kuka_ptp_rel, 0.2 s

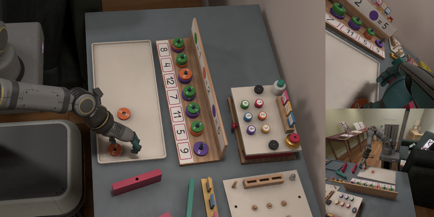R joints -75 -56 -108 127 70 -32 -115, 406 -235 49, 0 0 -100, 91 -41 0, 47, tips 13 9 105, 18 69 105, 4 69 105. Torso joints 495. Base. Camera 385 -813 1226, 10 50 -86, 99 -10 6

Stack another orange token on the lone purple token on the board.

PTP_REL {A1 2.21, A2 0.21, A3 -0.41, A4 1.90, A5 -1.90, A6 1.16, A7 0.30}
GRIP(47.1)
